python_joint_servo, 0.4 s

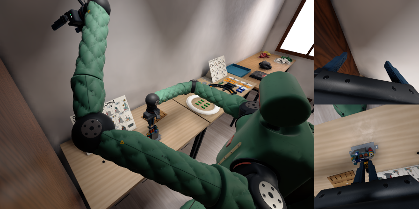R joints 74 42 -74 121 -98 100 97, 642 -111 198, 0 0 -100, 35 94 0, 11. L joints 109 18 -67 71 42 -90 37, 1007 76 788, 87 18 -46, 7 -97 -24, 110. Torso joints 748. Base. Camera 298 570 950, 33 -73 -60, -89 -45 6
right.servo_j([1.287, 0.737, -1.292, 2.117, -1.717, 1.750, 1.693])
right.gripper.move(0.011)
left.servo_j([1.896, 0.321, -1.164, 1.238, 0.736, -1.566, 0.648])
left.gripper.move(0.110)
torso.move(0.748)
base.move(0.000, 0.000, 0.000)

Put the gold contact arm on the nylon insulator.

right.servo_j([1.284, 0.738, -1.294, 2.117, -1.722, 1.748, 1.690])
right.gripper.move(0.007)
base.move(0.000, 0.000, -0.001)
